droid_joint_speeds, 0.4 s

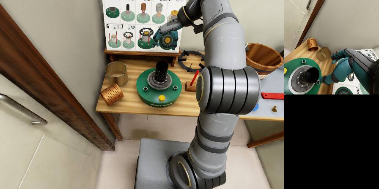R joints -22 19 -27 71 45 88 -84, 483 121 1023, 0 0 -100, 16 99 0, 61, tips 13 4 105, 18 86 105, 4 69 105. Torso joints 404. Base. Head 6 56. Camera 10 166 1363, 55 6 -83, 10 -99 0

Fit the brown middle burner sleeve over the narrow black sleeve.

[0.00, 0.00, 0.00, 0.00, 0.00, 0.00, 0.00, 0.35, 0.000, 0.007, 0.000, 0.000, 0.000, 0.000, -0.002, -0.015, 0.000, 0.000, 0.000, 0.000, 0.000, 0.00, 0.00]
